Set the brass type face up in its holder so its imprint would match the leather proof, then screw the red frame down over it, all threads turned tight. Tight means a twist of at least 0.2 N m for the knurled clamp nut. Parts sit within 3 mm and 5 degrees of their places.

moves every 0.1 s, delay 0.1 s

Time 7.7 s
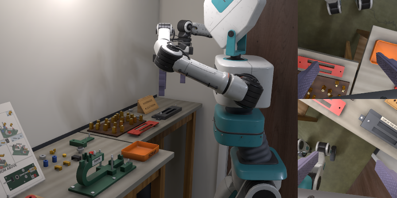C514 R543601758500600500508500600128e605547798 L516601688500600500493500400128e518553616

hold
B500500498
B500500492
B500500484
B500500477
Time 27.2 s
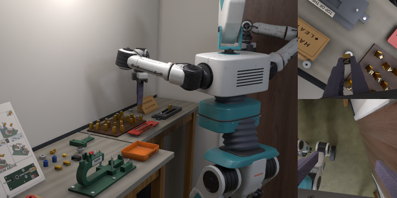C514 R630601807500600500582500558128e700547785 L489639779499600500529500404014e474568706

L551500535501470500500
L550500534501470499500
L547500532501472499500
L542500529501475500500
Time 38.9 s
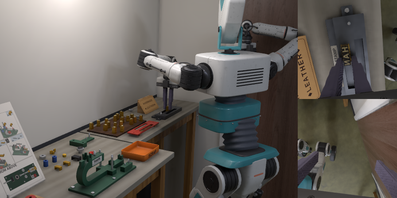C514 R630601807500600500582500558128e700547785 L528652805500600500589500454019e498573737

L498482498500501500504
L496478495500504500500
L489481487500512500500
L480491476499521500500
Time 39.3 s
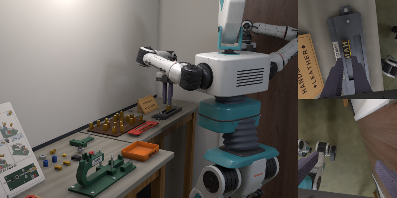C514 R630601807500600500582500558128e700547785 L526644803500600501586501449019e497569735

L471498466499529500500
L465501459500536500500
L463501455500539500500e466499454
L462501453499540500500e470500451
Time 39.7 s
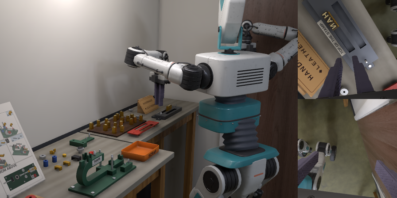C514 R630601807500600500582500558128e700547785 L513643787500600501553501415023e483568721

L462501453499541500500e474503450
L462501454499541500500
L462501454499540500500
L461501453499540501500
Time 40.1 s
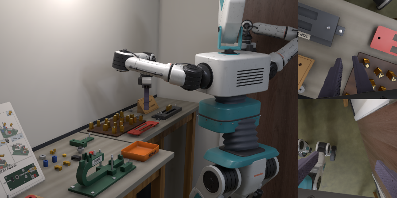C514 R630601807500600500582500558128e700547785 L496643766500600501493501400023e471569698

L461501453499541501500
L462501454499541500500
L465501457498538500500
L468500461499534501500
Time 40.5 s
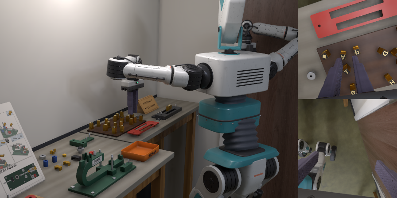C514 R630601807500600500582500558128e700547785 L479644746501600501436501423023e467573673

L473501468499529501500
L479502475499523501500
L487504484499515500500
L494507492499507500500
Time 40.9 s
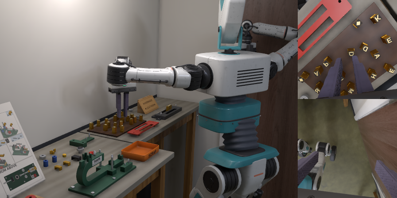C514 R630601807500600500582500558128e700547785 L468644732500600501411500454023e469576658

L498507498
hold
hold
hold
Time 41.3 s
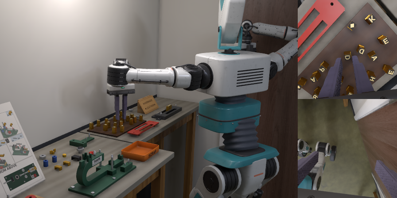C514 R630601807500600500582500558128e700547785 L467646731500600500410500457023e470577656

L499506500500501500500e500499500
L499513500e500499501
L500514500501501501500
L500512501501501501477
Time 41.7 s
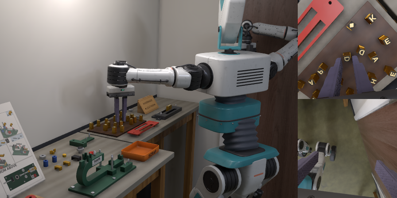C514 R630601807500600500582500558128e700547785 L467650731500600500409500458023e469577656

L500508500
hold
hold
L500499500
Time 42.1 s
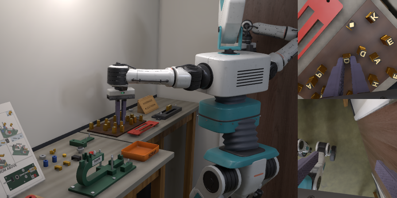C514 R630601807500600500582500558128e700547785 L467653731499600501409500459014e469578656

L500492500
L500483500
L501474501500499500500
L503470504500497499500
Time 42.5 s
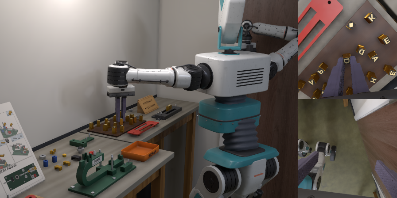C514 R630601807500600500582500558128e700547785 L467649731499600501409500459014e470577656

L510478511499490500500
L518489520499481500500
L526496532500471500500
L534499540501463499500e497488543
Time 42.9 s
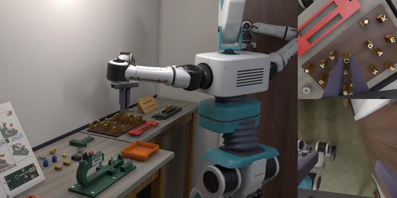C514 R630601807500600500582500558128e700547785 L473639738499600500420499439014e469574661

L538500545501458499500
L539500546500456500500
L539500546500456500500
L539500546501456500500
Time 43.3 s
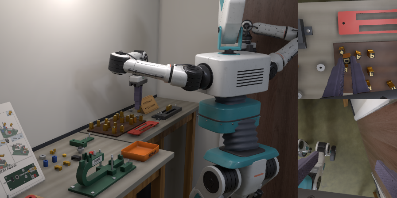C514 R630601807500600500582500558128e700547785 L490639758499600499472499404014e468569683

L539500546502456499500e516492551
L539500546502456500500e521490550
L539500546501456500500
L538500545501457500500
